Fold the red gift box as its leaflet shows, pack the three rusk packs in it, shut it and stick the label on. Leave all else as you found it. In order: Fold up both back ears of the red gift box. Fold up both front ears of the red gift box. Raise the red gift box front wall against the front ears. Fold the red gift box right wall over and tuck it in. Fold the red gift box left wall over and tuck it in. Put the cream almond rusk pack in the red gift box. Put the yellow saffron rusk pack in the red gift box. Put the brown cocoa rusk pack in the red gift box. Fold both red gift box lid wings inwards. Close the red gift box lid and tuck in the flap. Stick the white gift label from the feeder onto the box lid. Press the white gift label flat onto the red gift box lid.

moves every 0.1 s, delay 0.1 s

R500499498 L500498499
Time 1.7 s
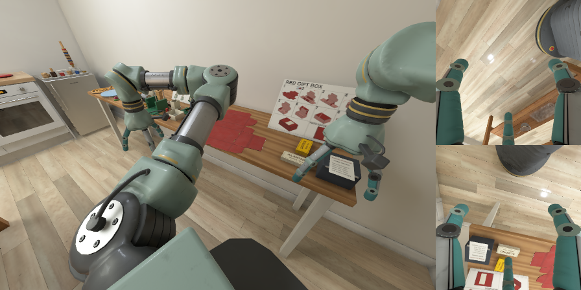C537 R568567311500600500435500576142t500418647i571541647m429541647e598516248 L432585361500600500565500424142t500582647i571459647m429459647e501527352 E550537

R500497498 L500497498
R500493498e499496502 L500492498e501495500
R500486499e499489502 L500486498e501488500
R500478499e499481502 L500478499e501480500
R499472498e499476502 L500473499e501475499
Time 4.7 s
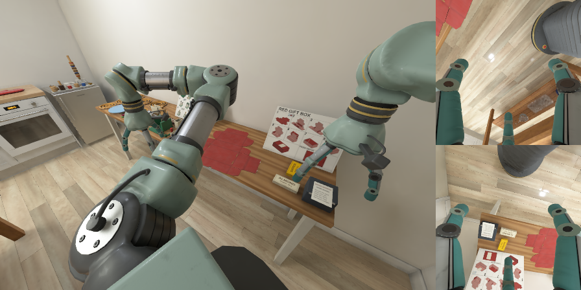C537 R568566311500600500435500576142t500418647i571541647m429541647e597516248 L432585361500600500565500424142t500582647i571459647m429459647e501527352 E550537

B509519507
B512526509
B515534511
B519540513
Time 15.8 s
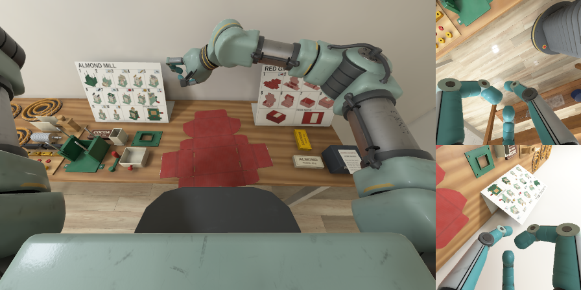C555 R467569374427552545482422560010t500500646i517509609m484509609e578546324 L354578265500600500600500501010t500500647i516491609m483491609e406520311 E500555

R506481499507499528500e523530493
R509477495509497525500e522526492
R511475491512494522500e521525491
R513473488515493519500e519522491
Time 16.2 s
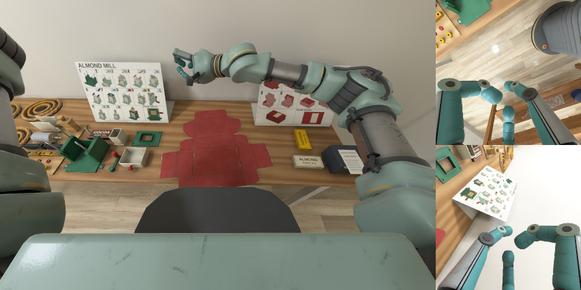C555 R469562374415522547508416554010t500500646i517509609m484509609e586556322 L354578265500600500600500500009t500500647i516491609m483491609e406520311 E500555

R515473484517491516500e520518490
R516475479518490513500e519515490
R517479475519489510500
R517485470519488507500
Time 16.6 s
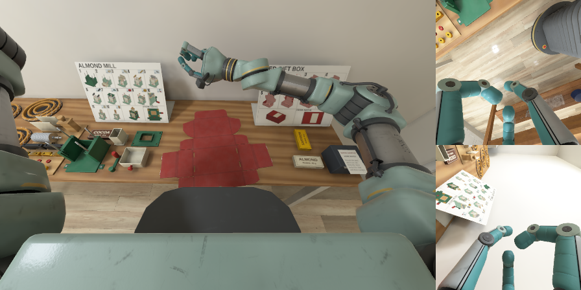C555 R474553369408497539519409538010t500500646i517509609m484509609e594562318 L354578265500600500600500501009t500500647i516491609m483491609e406520311 E500555

R517490467519486505500
R517497463518485502500e519510488
R518503461517485499500e517512488
R518511459516485496500e517514487
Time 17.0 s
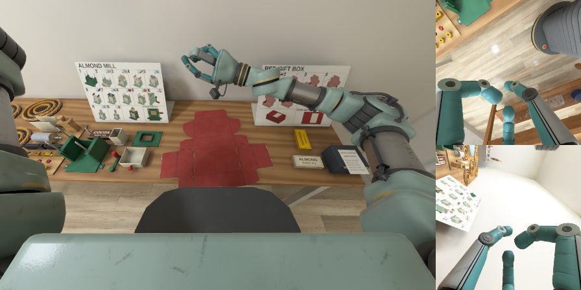C555 R479550357404485522520404520010t500500646i517509609m484509609e601566314 L354578265500600500600500501009t500500647i516491609m483491609e406520311 E500555

R519518460516485493500e518512486
R519524461515485491500e517511486
R520529463513486489500e516510486
R521535465512487487500e515510486
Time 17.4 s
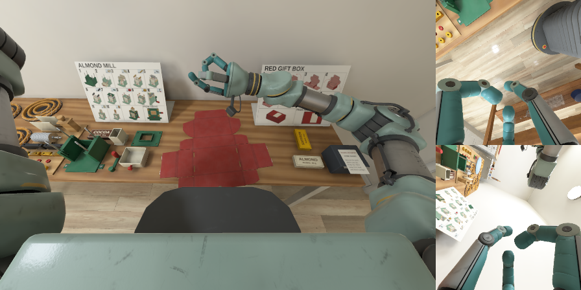C555 R485556343400491502509401505010t500500646i517509609m484509609e607570308 L354578265500600500600500501009t500500647i516491609m483491609e406520311 E500555

R522539469511488484500e515509486
R524542472511489482500e513508487
R525544476509490481500e513507487
R527545479508492480500e513506487
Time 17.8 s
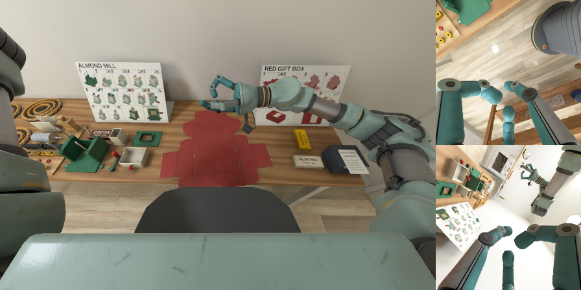C555 R492569333401507489493400493010t500500646i517509609m484509609e611572305 L354578265500600500600500501009t500500647i516491609m483491609e406520311 E500555

R529545483507494480500e512505487
R531545487507496479500e512505487
R532544490506497479500e512504487
R533542492505498478500e510505488
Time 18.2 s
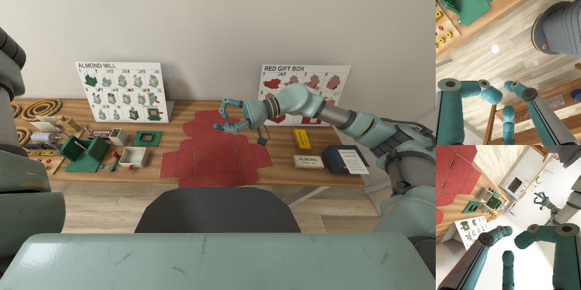C555 R503588326408535483468407482010t500500646i517509609m484509609e618574298 L354578265500600500600500501009t500500647i516491609m483491609e406520311 E500555

R534540495505500478500e509503489
R534537497504501479500e509502489
R534534499504502480500e509501490
R534531500503503481500e508502490
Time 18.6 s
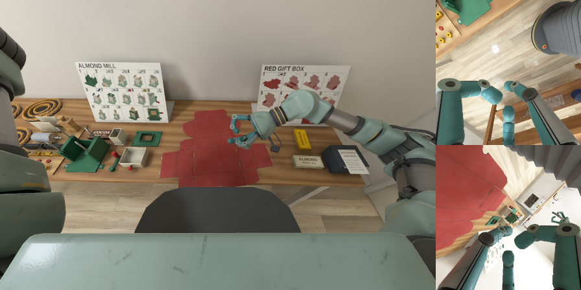C555 R514602325418556485448418477010t500500646i517509609m484509609e620575295 L354578265500600500600500500009t500500647i516491609m483491609e406520311 E500555

R533528500503504482500e507501491
R532524501503504484500e506500492
R530521502502504485500e506500493
R528518502502504486500e505501494
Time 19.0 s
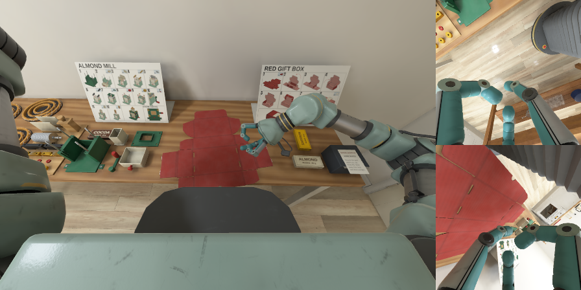C555 R527614326433574491429433477010t500500646i517509609m484509609e624576290 L354578265500600500600500501009t500500647i516491609m483491609e406520311 E500555

R526515502502504487500e504500495
R523513502502504489500e503501495
R521510502502504490500e502501496
R518508501502504492500
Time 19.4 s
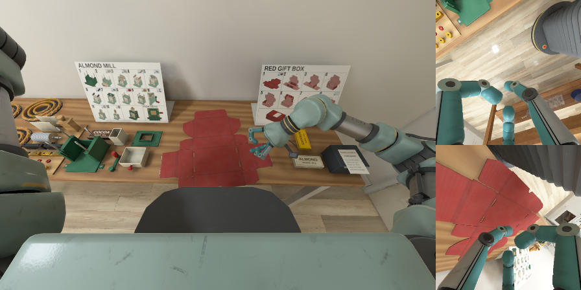C555 R537620327445583496419445480010t500500646i517509609m484509609e626576288 L354578265500600500600500500009t500500647i516491609m483491609e406520311 E500555

R515506501501503493500
R512505500501503495500
R508503500501502496500
R505501499
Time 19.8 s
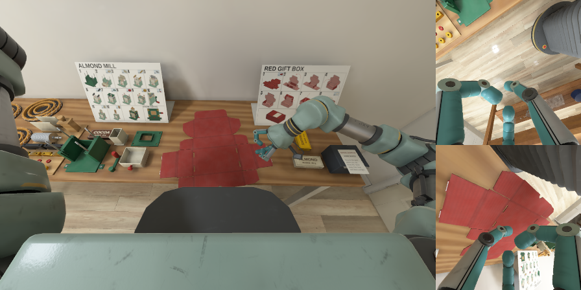C555 R542623328452588499414452482010t500500646i517509609m484509609e627575286 L354578265500600500600500501009t500500647i516491609m483491609e406520312 E500555

hold
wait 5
R500498498
hold
hold
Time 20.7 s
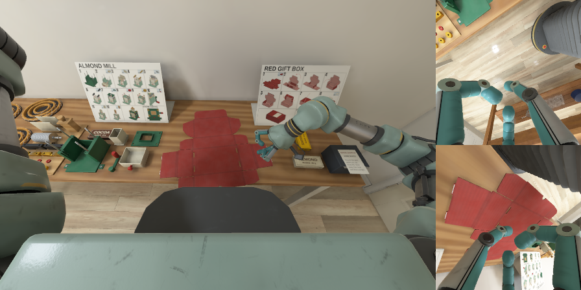C555 R543623328453588500413454482010t500500646i517509609m484509609e627575286 L354578265500600500600500501009t500500647i516491609m483491609e406520311 E500555

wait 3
L500498497499500500500
L500497495498499501500
L500496493497499501500
L500495491496499502500
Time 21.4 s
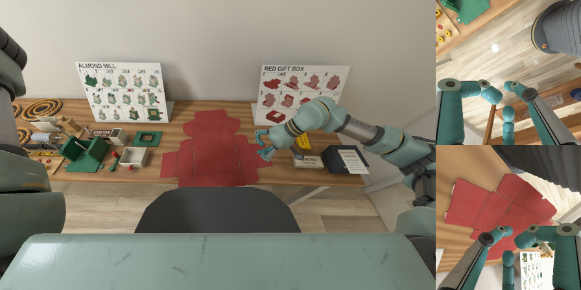C555 R543623328453588500413454482010t500500646i517509609m484509609e627575286 L354577264499600498600501501009t500500647i516491609m483491609e406521312 E500555

L500494490494499502500e502512505
L499492488493499502500e501516506
L499491487492498502500e501518506
L499489485491498503500e501519506
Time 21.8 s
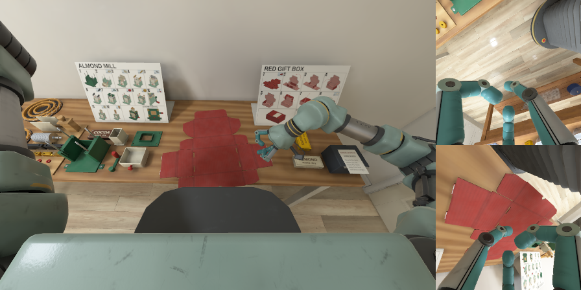C555 R543623328453588500413454482010t500500646i517509609m484509609e627575286 L354575261497599490600503502010t500500647i516491609m483491609e405525313 E500555

L500488484490497504500e501522506
L500485484488498504500e501523506
L501484484487497504500e501526506
L501482484486497505500e502527506
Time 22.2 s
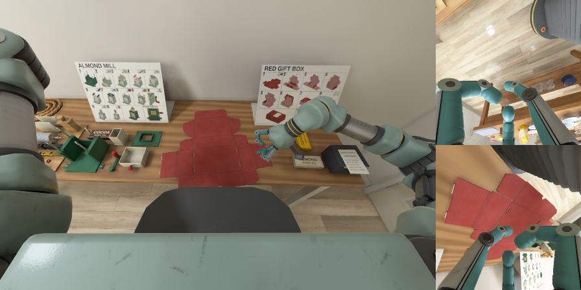C555 R543623328453588500413454482010t500500646i517509609m484509609e627575286 L353571255493597476600508505010t500500647i516491609m483491609e405533315 E500555

L502480484485497506500e501531505
L503478486484497506500e502533505
L504476487483497506500e502534504
L506474490482497507500e502535503
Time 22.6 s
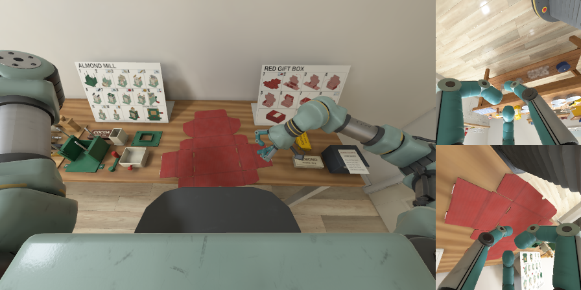C555 R543623328453588500413454482010t500500646i517509609m484509609e627575286 L354564250488591461599515506010t500500647i516491609m483491609e405541316 E500555

L508473492481498507500e502538501
L509471496480498508500e501543499
L511470499479498508500e501543497
L512472503478498509500e502545495
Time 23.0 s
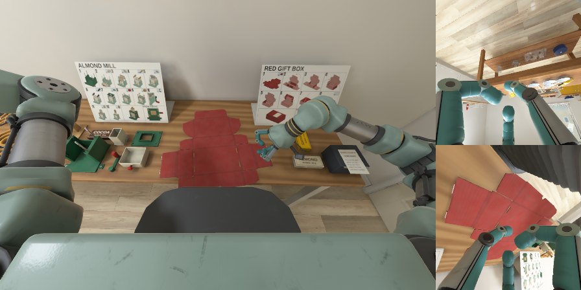C555 R543623328453588500413454482010t500500646i517509609m484509609e627575286 L357553248481576438596527503010t500500647i516491609m483491609e405558316 E500555

L515472507478498510500e501546492
L517473511477498510500e502547490
L520475515476499511500e502548487
L521478519475499511500e503549484
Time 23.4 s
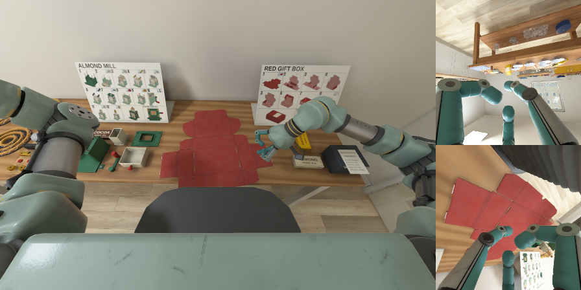C555 R543623328453588500413454482010t500500646i517509609m484509609e627575286 L362543251475553419592538496010t500500647i516491609m483491609e405574312 E500555

L524482524475500512500e503550481
L526486527474501512500e502550477
L528491531474502512500e502550473
L531496534472502512500e501549469
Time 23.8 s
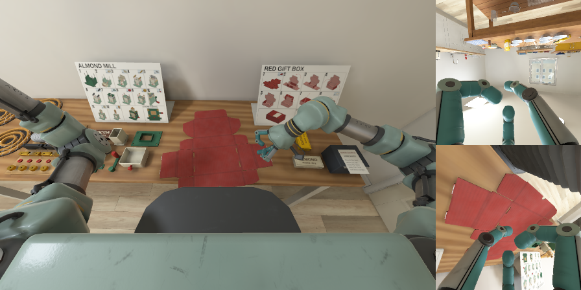C555 R543623328453588500413454482010t500500646i517509609m484509609e627575286 L371537260468521408586548481010t500500647i516491609m483491609e405592304 E500555

L532500539470502513500e500547465
L534505546466503513500e498545460
L535509554463503513500e494539458
L536516559460503514500e490532456
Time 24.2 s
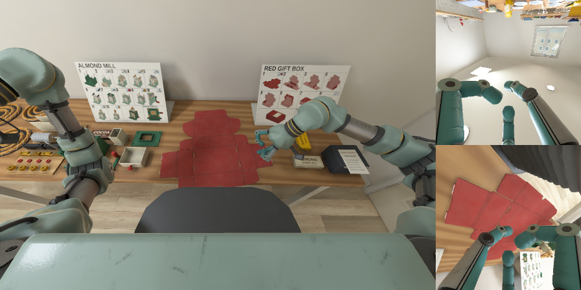C555 R543623328453588500413454482010t500500646i517509609m484509609e627575286 L381537274465484408578549462010t500500647i516491609m483491609e405604294 E500555

L533522561459507515500e488527457
R500499499 L525526562459517515500e487522458
L515526567458531512500e488517461
L510526575457544507500e489513464
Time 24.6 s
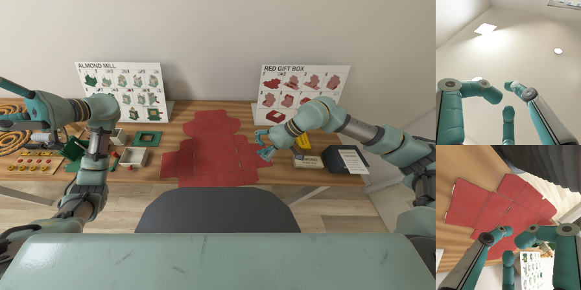C555 R543623328453588500413454482010t500500646i517509609m484509609e627575286 L392544300459432440558531425009t500500647i516491609m483491609e399616275 E500555

L514529583456552502500e490509469
L524537587456555498500e490506474
L535546587458556495500e490502479
L544550583462556493500
